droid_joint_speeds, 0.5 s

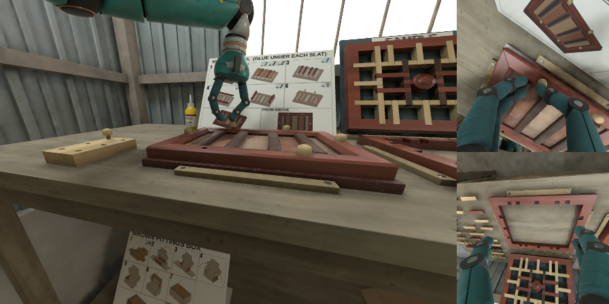R joints 126 117 -60 134 107 -102 -42, 369 -371 203, 29 -17 -94, 2 99 -17, 126, tips 0 -75 146, 12 74 147, -12 74 147. L joints 122 48 -77 73 -82 100 -8, 588 129 68, -8 9 -99, 49 -86 -12, 13, tips 0 13 143, 12 -17 146, -12 -17 147. Torso joints 350. Base. Head 14 17. Camera 180 23 96, 93 23 -29, 25 -97 0

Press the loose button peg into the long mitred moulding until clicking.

[0.00, 0.00, 0.00, 0.00, 0.00, 0.00, 0.00, 0.00, 0.000, 0.000, 0.000, 0.000, 0.000, 0.000, 0.000, 0.000, 0.000, -0.01, 0.00, 0.00, 0.01, -0.01, -0.02, 0.01, 0.82, 0.000, 0.012, 0.004, 0.000, 0.000, 0.000, 0.000, 0.000, 0.000, 0.000, 0.000, 0.000, 0.000, 0.00, 0.00]
